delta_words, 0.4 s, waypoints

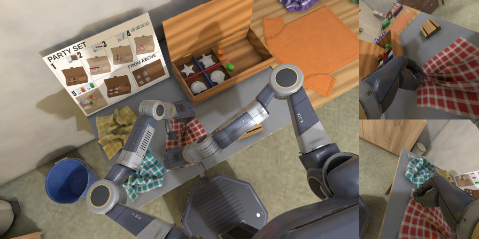R -31 909 112, -2 100 0, -99 -2 -15, 0, tips 16 44 124, 25 53 126, 6 52 126, -10 40 65, -21 39 59. L 9 904 302, 1 100 0, -91 1 -41, 0, tips 16 -42 122, 23 -57 125, 6 -56 123, -10 -43 56, -22 -42 51. Base. Camera 946, -1 95 32, 100 1 0

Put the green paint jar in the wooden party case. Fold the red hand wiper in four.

R up 6 tipaway 0t500504499i499496498m500498499r500500496l501500498 L right 4 down 5 away 1 tipaway 0t501491497i499506498m500504498r500500500l500501500 B500500500
